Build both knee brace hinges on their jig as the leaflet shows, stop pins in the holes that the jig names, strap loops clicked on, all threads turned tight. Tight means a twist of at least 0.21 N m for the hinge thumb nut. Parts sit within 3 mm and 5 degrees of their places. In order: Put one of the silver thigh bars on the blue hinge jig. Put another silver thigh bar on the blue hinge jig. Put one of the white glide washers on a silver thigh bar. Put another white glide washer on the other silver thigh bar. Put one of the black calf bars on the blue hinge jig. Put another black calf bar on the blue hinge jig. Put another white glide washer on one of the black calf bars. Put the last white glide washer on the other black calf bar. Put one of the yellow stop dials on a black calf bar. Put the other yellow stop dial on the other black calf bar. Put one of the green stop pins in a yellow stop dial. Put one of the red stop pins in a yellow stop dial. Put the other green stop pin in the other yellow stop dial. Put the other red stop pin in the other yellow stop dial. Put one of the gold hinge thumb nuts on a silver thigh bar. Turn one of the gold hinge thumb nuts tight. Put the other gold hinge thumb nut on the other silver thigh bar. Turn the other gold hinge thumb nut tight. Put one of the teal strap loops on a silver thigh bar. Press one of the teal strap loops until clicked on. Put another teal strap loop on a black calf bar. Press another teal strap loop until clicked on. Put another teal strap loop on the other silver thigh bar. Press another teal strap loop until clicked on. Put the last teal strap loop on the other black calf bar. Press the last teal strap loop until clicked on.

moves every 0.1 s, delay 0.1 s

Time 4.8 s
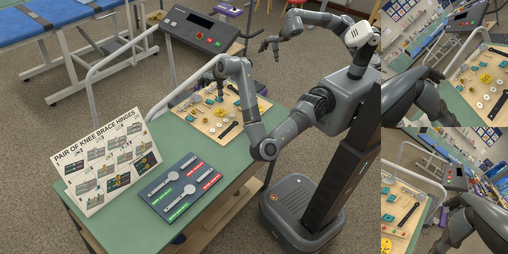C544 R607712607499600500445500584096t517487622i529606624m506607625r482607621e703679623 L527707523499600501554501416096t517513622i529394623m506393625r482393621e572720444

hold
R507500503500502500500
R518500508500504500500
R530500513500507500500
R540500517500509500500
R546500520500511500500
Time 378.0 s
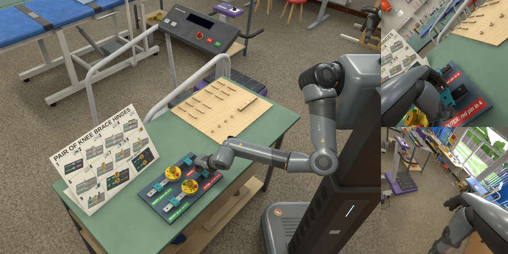C544 R706666575500600500534500594096t517487622i529606623m506607625r482607621e780634519 L516771458498600501569502428043t516487624i526427624m506428625r486457557e614701413

hold
hold
Lt501484498
Lt501492499i500504499m500504499
L500499500t500501500i500499500m500501500
Lm500499500
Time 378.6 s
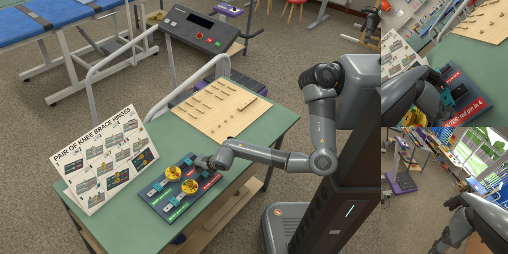C544 R706666575500600500534500594096t517487622i529606623m506607625r482607621e780634519 L516772458498600501569502428044t516487623i526427624m506427625r486457557e614702413

L500498500t500501500i500498500m500498500
Lt500501500i500498500m500498500
L500497499t500503500i500497500m500497500
L500492499t501507500i501490500m500489500r500501504
L499488501t501505500r500501505
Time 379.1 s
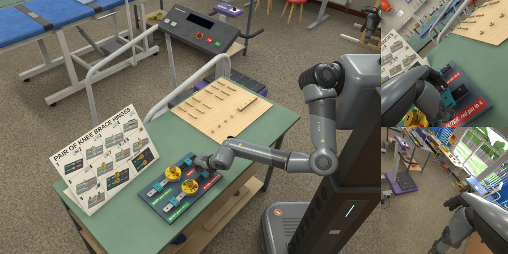C544 R706666575500600500534500594096t517487622i529606623m506607625r482607621e780634519 L516770458498600501569502428051t516490624i526423624m506423625r486457557e614701413

L495491506502500502500t501501500r500501505
L489495511504500504500t500499500r500501505
L486497513505500504500r500501505
L487499512505500504500
L492503507
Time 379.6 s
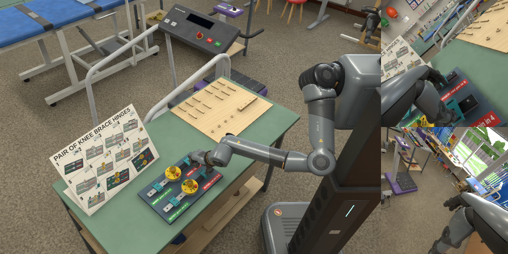C544 R706666575500600500534500594096t517487622i529606623m506607625r482607621e780634519 L511766463493600507569510428062t517493624i527415624m506414625r487460565e613702414

L498507502501500501500r500500501
L500508501
L501512500
L500515500t500498500
L500518500
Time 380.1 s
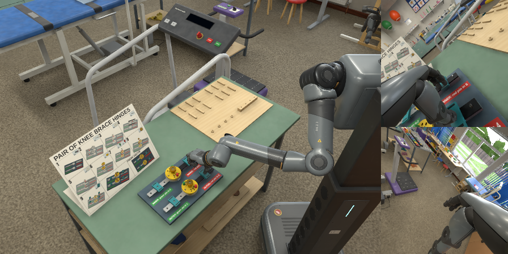C544 R707667575500600500534500594096t517487622i529606623m506607625r482607621e780634519 L510768464492599508569511428063t516494623i527415624m506414625r487460567e611703415

L500518500
L501518499t501497501
hold
hold
hold
L500512500
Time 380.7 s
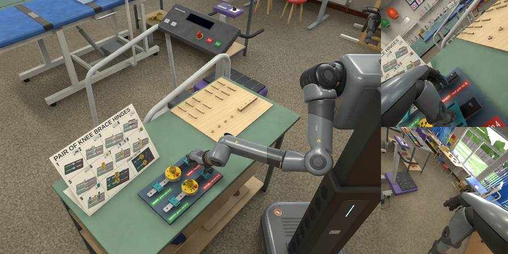C544 R707667575500600500534500594096t517487622i529606623m506607625r482607621e780634519 L510768464493600506569509428062t517493623i527415624m506414625r487460567e610703415

L500507500
L500502501t501499501
L500497500
L500489500
L501479501e505497497
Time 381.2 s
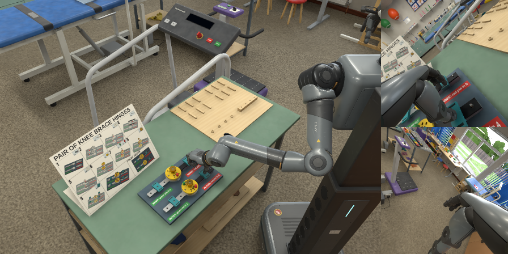C544 R706666575500600500534500594096t517487622i529606623m506607625r482607621e780634519 L509767464493599508569510428061t517492624i527415624m506414625r487460567e611703414

L502468503t499501499
L502461508
L504459520500498500500
L507462533500496500500t500501500
L509473545500493500500
